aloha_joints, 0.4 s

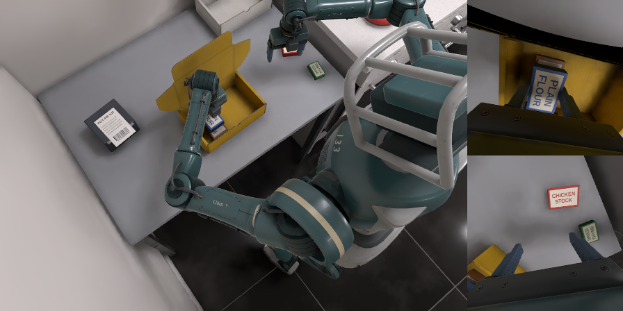R joints 75 43 -83 95 -101 88 -101, 485 -207 93, 0 0 -100, -47 -88 0, 93. L joints 59 26 -66 86 62 -97 50, 493 118 57, -1 1 -100, -6 -100 -1, 54. Torso joints 423. Base. Camera 62 410 1121, 25 -23 -94, -67 -74 1
[1.038, 0.446, -1.157, 1.510, 1.083, -1.698, 0.874, 0.49, 1.302, 0.758, -1.442, 1.654, -1.768, 1.529, -1.763, 0.84, 0.423, 0.000, 0.000, 0.000]

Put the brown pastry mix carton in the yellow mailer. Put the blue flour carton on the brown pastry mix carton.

[1.018, 0.441, -1.166, 1.490, 1.065, -1.671, 0.864, 0.61, 1.272, 0.847, -1.429, 1.480, -1.765, 1.469, -1.908, 0.87, 0.423, 0.000, 0.000, 0.000]
